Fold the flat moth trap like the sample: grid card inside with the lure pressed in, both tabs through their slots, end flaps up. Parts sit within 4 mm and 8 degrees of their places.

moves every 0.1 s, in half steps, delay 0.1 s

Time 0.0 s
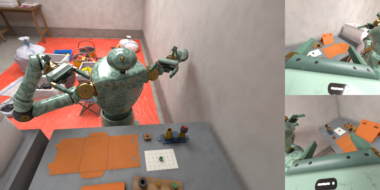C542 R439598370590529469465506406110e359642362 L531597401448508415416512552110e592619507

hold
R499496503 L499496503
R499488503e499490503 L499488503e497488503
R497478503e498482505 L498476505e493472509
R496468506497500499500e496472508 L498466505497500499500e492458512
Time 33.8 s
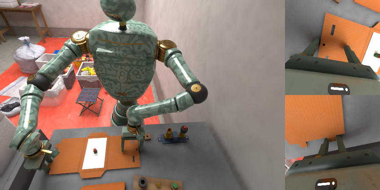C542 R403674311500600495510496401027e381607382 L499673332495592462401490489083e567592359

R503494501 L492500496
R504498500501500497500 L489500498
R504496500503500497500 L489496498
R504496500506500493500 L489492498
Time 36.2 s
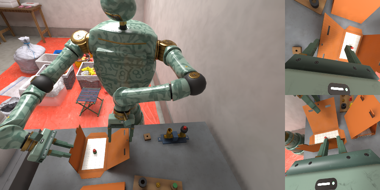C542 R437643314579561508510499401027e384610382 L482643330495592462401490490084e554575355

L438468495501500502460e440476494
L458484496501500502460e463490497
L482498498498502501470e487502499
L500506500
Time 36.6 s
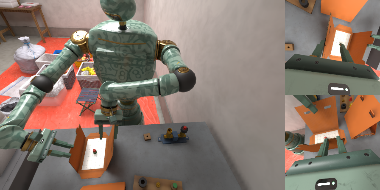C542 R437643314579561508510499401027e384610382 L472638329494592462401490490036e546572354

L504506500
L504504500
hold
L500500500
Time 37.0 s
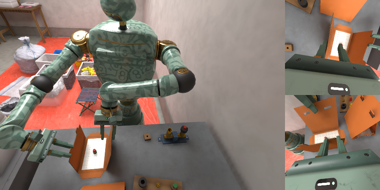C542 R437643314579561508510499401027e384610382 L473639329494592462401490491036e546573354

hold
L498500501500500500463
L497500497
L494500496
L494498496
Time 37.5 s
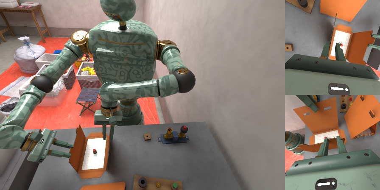C542 R437643314579561507510499400027e384610382 L472639329494592462401490491002e546573354

hold
hold
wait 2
R503504503 L502498499
R503502503 L504498500501500502500
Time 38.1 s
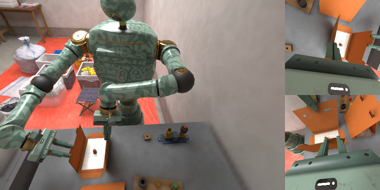C542 R437643314579561507509499400027e384610382 L472639328494592462401490491002e546573354

R513498506500500500500 L513496501500502500500
R523496511500504500500 L525496504500506500500
R539494518500506500500 L541496506500508500500
R549492522500508500500 L552496508500510500500
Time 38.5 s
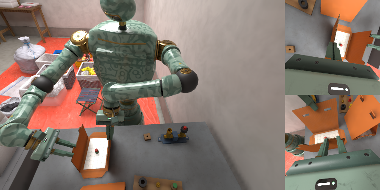C542 R441643316579562505506500400027e383613384 L477639329492592462401489495002e552572354

R551496524500510500500 L558500508500512500500
R547500523499510498500 L554502508502510499500
R537502518499506498500 L541506506502508499500
R526502512499504498500 L527506505
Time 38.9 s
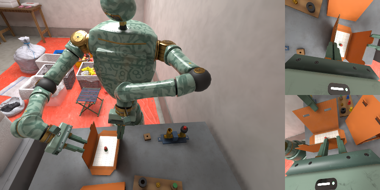C542 R451642320579562498498500400027e383619388 L487639330489592463401489502002e564572357

R513504506 L516506503499502498500
R505504502 L506504500
hold
hold
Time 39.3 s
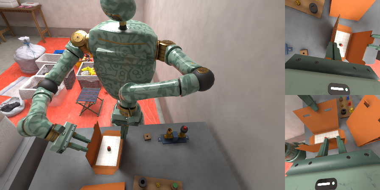C542 R453643320579561498497500400027e384620388 L489639330489592463401489503002e566573358

R501502502
R500502500500498500511
R500504500
hold
hold
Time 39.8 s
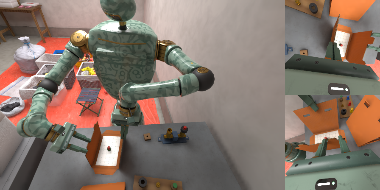C542 R453643320579561498498500400038e384620388 L489639330489592463401489503002e566573358

R500504500
R498506501
R497512499500502500500 L498502501
R502524499500502496500 L494502500500500496500
R509536501499500492500 L487502500500500489500
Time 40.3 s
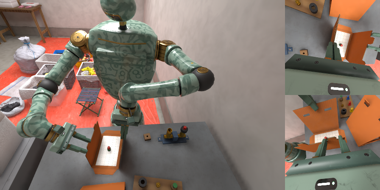C542 R453644320580559498497500400038e384621389 L489639330490592463401490503002e565572357

R516548503500500487500 L478502499500500483500
R525552504500500483462 L472502500501500478500
R531548508499500479500 L468502501500500477500
R531546510499500479500 L468504501500500477500
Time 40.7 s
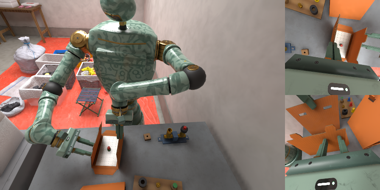C542 R457655321587550498498500400002e389627391 L484639330504593462400505503002e551568355

R524538508499502485500 L468504501500500477500
R519532506499500492500 L471504502500500477500
R513522501500500496500 L477504502499500481500
R509516501 L484504502500502487500
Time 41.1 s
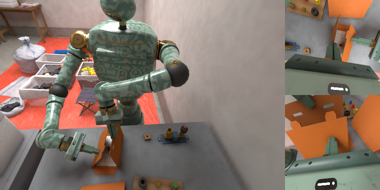C542 R462661322591542498498500400000e393631393 L478640330519591462402522503002e535566355

hold
R503504501
hold
hold
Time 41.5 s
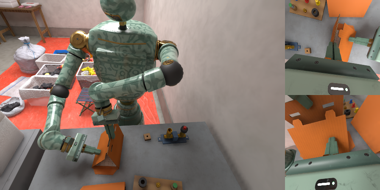C542 R462662322591542498497500400000e393632393 L477640330521590462403524503002e533566355

L496500501499500498500
L492502501500500494500
L487504500498500490500
L483506500500500487500
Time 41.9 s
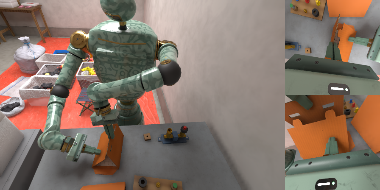C542 R462662322591542498497500400000e393632393 L476641331525589462404528503002e529565356

L481506501499500485500
R500498500e505506502 L481506501499502485500
R498498501e503504503 L481508501499502485500
R498498501 L481508501499502485500
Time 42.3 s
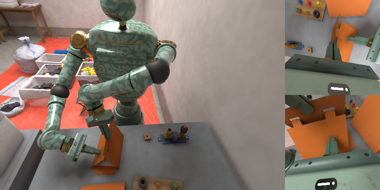C542 R462662322591542498497500400000e394632393 L472642331535585462408539503002e518566358

R496498501 L482508503499500485500
R496498501 L482508503499500485500
R498498501 L485506501498500488500
R498498501 L487506500499502492500
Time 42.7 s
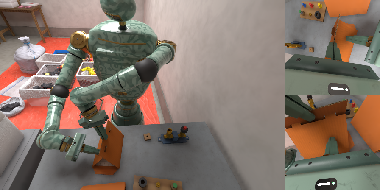C542 R461662323591542498498500400000e393632394 L468644331545581462413549503002e508568361

R500498500 L492504501
L496504501
L496506501
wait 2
R491498499
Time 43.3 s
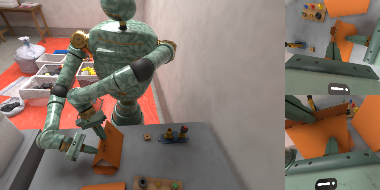C542 R461662323590543498497500400000e393632394 L468644331547580462414551503002e506568362

R483496500 L498504501
R470494500501502502500 L500500500500500500500
R467492502500502504500 L502494499
R468492501500504506500 L502486499
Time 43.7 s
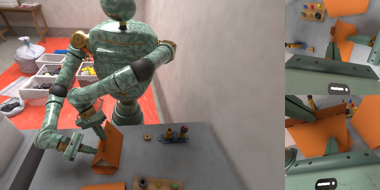C542 R456661323590543497497500400000e389631395 L467644331546580461414551503002e506568362

R475492501499506509500 L504478499500502500500
R477492502500508511500 L504476499500510500500
R477490502500508511500 L504480499500518500500
R480492499502508510500 L504484494500526500500
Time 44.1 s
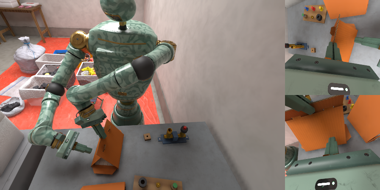C542 R451659323587549493492500400000e385630397 L468640330544580459414551507002e509564362

R481494494502508510500 L504488494500530500500
R481494490502512510500 L505490492500532500500
R482496485501516508500 L506492493500534500500
R485500482502516506500 L506494493500534500500
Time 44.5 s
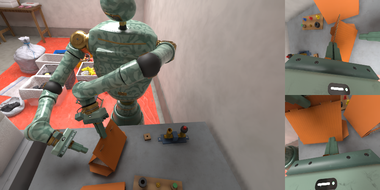C542 R447658321582556487484500401000e382629398 L469638329534580450418551526002e515560360

R484500480502516506500 L506496493500534500500
R483500478501518508500 L506498493500534500500
R483502478501520508500 L506500493502534499500
R489504481501520504500 L506498493500534500500
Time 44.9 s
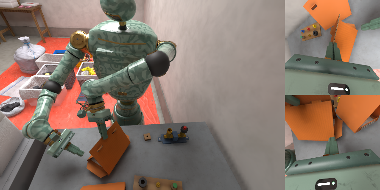C542 R443658316577560478472500404000e381629398 L470637327521580443427551546002e523558358

R491508482501518502500 L506498493500532500500
R496510482501518502500 L506500493500532500500
R498512484500518500500e512518510 L506500493500534500500
R498514484498518501500 L506500493500534500500
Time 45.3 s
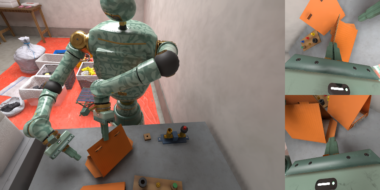C542 R441660312572562468459500409000e382631400 L471637326506580440440551562002e531557357

R499516485498518501500 L507498495500534500500
R501522487500516500500 L507498495500534500500
R505528490500514500500 L506498493500534500500
R508532493500512500500 L508500493500534500500
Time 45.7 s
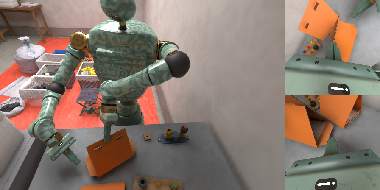C542 R441665309568562460449500414000e385634401 L472637324491580440458551575002e541557356

R508532499500508500500 L508500493500534500500
R507522502 L507500495500532500500
R504510500 L507500495500528500500
L505498496500522500500
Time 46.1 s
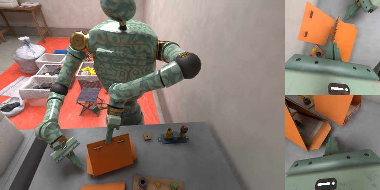C542 R443670309566562457445500417000e387636402 L473637323477580444477551583002e550558357

L503498497500516500500
hold
hold
hold
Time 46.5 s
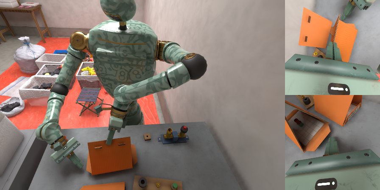C542 R443670309566562457445500417000e387636402 L474637322472580447485551585002e553559357

hold
R501500502
L501498502
R499498503
hold
R501498502
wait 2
R503504501
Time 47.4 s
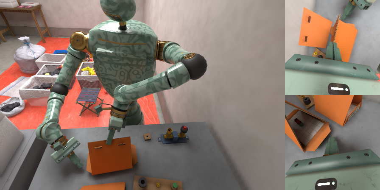C542 R443670309566562457445500417000e387636402 L474637322472580447485551584002e553558357

R506508500
R511512500500502500500
R515512501
R518508502 L501502502
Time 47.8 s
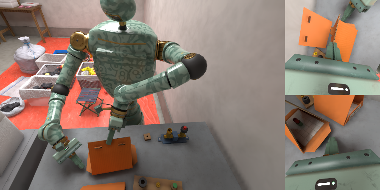C542 R445673309565562456444500417000e389637403 L474637322472580447485551584002e553558357

R518502504 L501506502
R516498503 L500514500
R511498502 L500522500
R510498503 L498526501
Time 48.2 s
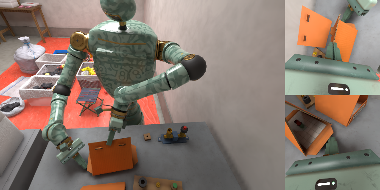C542 R448673309565562456444500417000e390638402 L474640322473580447485551584002e552560356

R512498504 L498526501
R517496505 L498520501
R519494506 L498514501
R521490505
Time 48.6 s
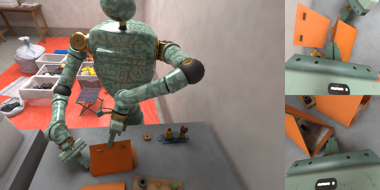C542 R450673310565562456444500417000e391638402 L474644322472580446484551584002e552563356

R524490506
R526488507
R528488507
R528496507
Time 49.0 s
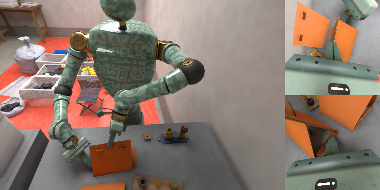C542 R455672311565562456444500417000e393639402 L474644322472580446484551584002e552563356

R525504505
R521510505
R517514505
R510512503
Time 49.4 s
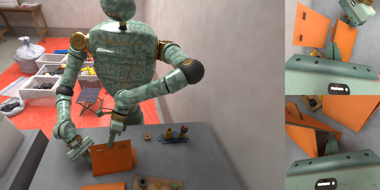C542 R459673311565562456444499417000e394640402 L474644322472580446484551584002e552563356

hold
L498504501
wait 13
R505506502
R502502506
R490492512e492504512
R477478524
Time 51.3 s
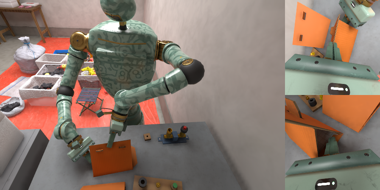C542 R458673312565562455444499417000e394640403 L474644322472580446484551584002e552563356

R464466528
R457462529
R464468524
R474476516
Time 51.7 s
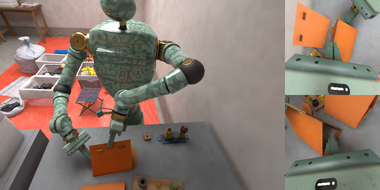C542 R451666317565562456444500417000e386639408 L474644322472580446484551584002e552563356

R486488509
hold
R500500500
hold
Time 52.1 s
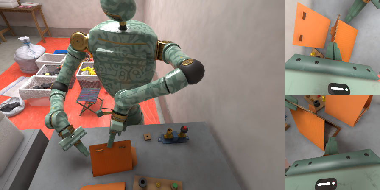C542 R449664319565562456444500417000e384638409 L474644322472580446484551584002e552563356

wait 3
R499500498
hold
R500500500
hold
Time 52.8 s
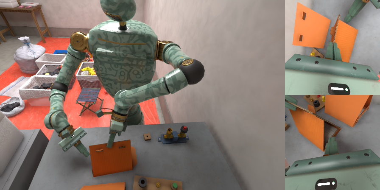C542 R449664319565562456444500417000e384638409 L474644322472580446484551584002e552563356

hold
R496500501
R492500503500498500500 L499502503
R489498506501498502500 L499498503
R486498507501498504500 L501494502
R483496511503498503500 L501486502500498500500
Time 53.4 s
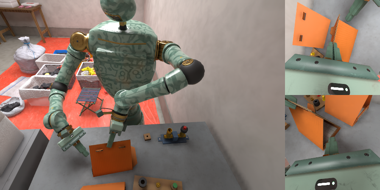C542 R447664319565562457445500417000e382637409 L474644323472580447484551585002e552563356

R481496511503496503500 L501478502500494500500e495478504
R480496510502496506500 L504478505500484500500
R481496511502496506500 L507480508500472500500
R486496514503496503500 L508484510500464500500
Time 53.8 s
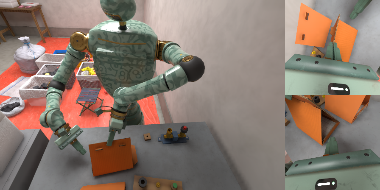C542 R443663321564565460447500415000e378635410 L475640323476580445478551583002e550559356

R492496518503496503500 L509488512499462498500
R497498527501494504500 L509492512499462498500
R504498533501492504500 L509492514500460500500
R509498537501492504500 L511494513500460500500
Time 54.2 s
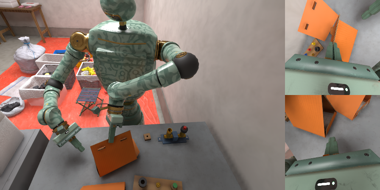C542 R441663326564567463450500413000e375634412 L477638325493580440456551574002e542557356

R513498540501490504500 L511496513500460500500
R515500541503490503500 L511498513500460500500
R513498540503490503500e494504513 L510498511498460501500
R513498540501490502500e495504515 L511500513500460500500
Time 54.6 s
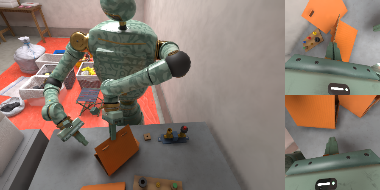C542 R444662334564570468456500410000e373634414 L479637328510580441436551558002e535557357

R515498539501490502500 L511500513500460500500
R516500539500490500500 L511498513500460500500
R518500538500490500500 L511498513499460498500
R519500540500490500500 L513498512499460498500
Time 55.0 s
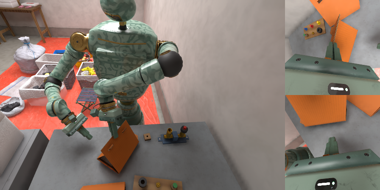C542 R447662342566570473462500407000e372634417 L481637330527580447422551537002e529558357

R521502539502490499500 L513500512500460500500
R521502539501490497500 L511500513500460500500
R520502537499490498500 L512500515500460500500
R520502537499490498500 L514498514500462500500
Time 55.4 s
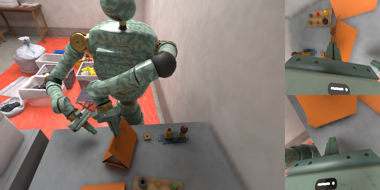C542 R451662350568570478469500405000e371634420 L484637332542580457415551512002e524559358

R523502538499490498500 L514498514500462500500
R525504538499490498500 L514498514500460500500
R525506538499490496500 L514500514500460500500
R526506535500490496500 L514500514500460500500
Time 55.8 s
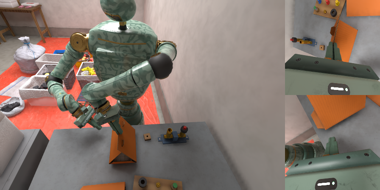C542 R456663358570569482476500403000e371635423 L487637335552580471415551488002e522561358

R528506535500490496500 L514500514500460500500
R528508536499490496500 L514498514500460500500
R528510536498490494500 L514498514499460498500
R530510534500490494500e514516516 L512498515499462498500
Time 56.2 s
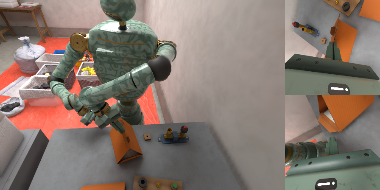C542 R462665365574566487483500401000e372637425 L490637338559580487422551464002e522563357

R531512533500490494500 L511500513500464500500
R535518530498490494500 L510500511500472500500
R535522525499490496500 L507500508500482500500
R528518517500492496500 L504498505500492500500
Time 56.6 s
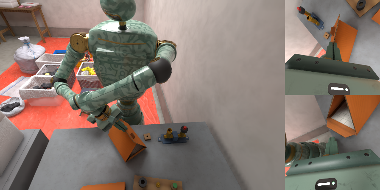C542 R469669372577563492490500400000e376641427 L492637340561580501433552446002e523565357

R519514512 L501498502500496500500
R510508505499498498500
hold
hold
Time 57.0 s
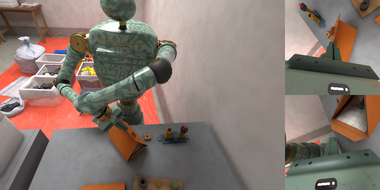C542 R472671374579562494493500400000e378642428 L492637341560580503435552445002e523565357

hold
R504502500
R508506499
R513508495
R516510492
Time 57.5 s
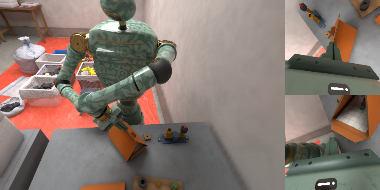C542 R473672373579561495493500400000e379643427 L492637341560580503435552445002e523565357

R517506487 L500502500
R516502486 L501506502
R510500488 L501514502
R508500493 L501522502
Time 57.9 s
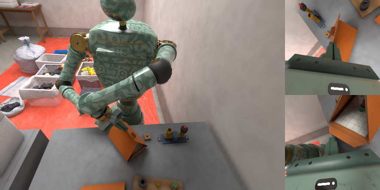C542 R477673371579562495493500400000e382644424 L492638341560580503435552445002e523566357

R506498493 L501526502
R508498493 L499526503
R509496490 L499520503
R510494488 L501512502
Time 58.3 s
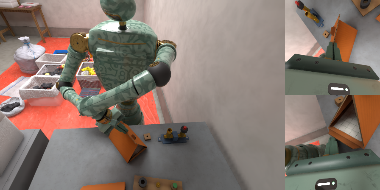C542 R478674369578562495494500400000e384644423 L492643341561580503435552445002e522570356

R513490484 L501506502
R515488482
R516488481
R518488480
